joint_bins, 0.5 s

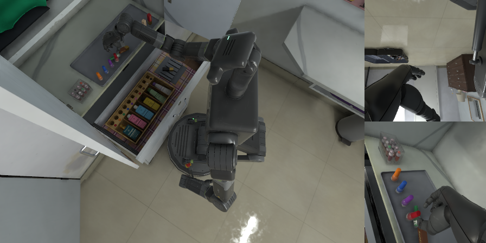R joints 46 25 -3 76 31 -80 -12, 626 -351 814, 0 -1 -100, 99 17 0, 16, tips 15 25 124, 15 69 126, 7 43 74, -10 40 66, -21 39 60. L joints -16 29 -29 70 38 -115 42, -105 310 556, -92 -21 34, 40 -45 80, 96, tips 15 12 123, 21 -106 124, 4 -106 125, -13 -107 122, -28 -104 102. Torso joints 230. Base. Camera 221 334 1815, -4 -30 -95, -99 -11 7

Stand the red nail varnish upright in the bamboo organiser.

120 125 127 122 125 142 127 6 128 136 129 129 119 128 128 128 128 128 128 128 128 128 128 128 128 128 128 128 128 128 255 128 128 128 128 128 128 128 128 128 128 128 128 128 128 128 128 128 128 128
